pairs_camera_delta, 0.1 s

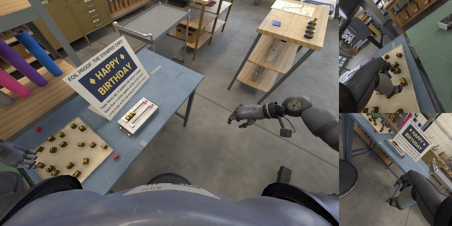R 311 53 605, -5 51 86, -93 -34 15, 21, tips 15 22 125, 15 72 126, 7 43 74, -10 40 66, -21 39 59. L -620 228 579, 5 54 84, -91 -33 27, 21, tips 15 -21 125, 15 -72 126, 6 -43 74, -10 -40 66, -21 -39 60. Base. Camera 676, 0 -52 -85

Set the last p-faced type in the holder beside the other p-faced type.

R: position x=+0 y=+0 z=+0 grip=+1 thumb thumb_x=+0 thumb_y=+0 thumb_z=+0 index index_x=+0 index_y=+0 index_z=+0 middle middle_x=+0 middle_y=+0 middle_z=+0 ring ring_x=+0 ring_y=+0 ring_z=+0 little little_x=+0 little_y=+0 little_z=+0 | L: position x=+0 y=+2 z=+3 rotation rx=+0.0 ry=-0.1 rz=+0.0 grip=-1 thumb thumb_x=+0 thumb_y=+0 thumb_z=+0 index index_x=+0 index_y=+0 index_z=-1 middle middle_x=-1 middle_y=+0 middle_z=+0 ring ring_x=+0 ring_y=+0 ring_z=+0 little little_x=+0 little_y=+0 little_z=+0 | base forward=+0 left=+0 turn_left=+0.0
